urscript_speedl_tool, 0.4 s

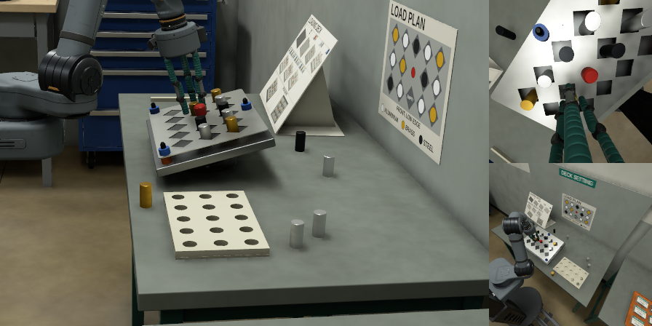R -100 537 1934, 25 97 4, 5 3 -100, 34. Base. Camera 1483, 2 33 94, 100 -5 0

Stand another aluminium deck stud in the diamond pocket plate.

speedl(in_tool([0.065, 0.026, -0.111, -0.02, -0.02, -0.01]), a=5)
rq_move(180)
set_base([0.000, 0.000, 0.000])
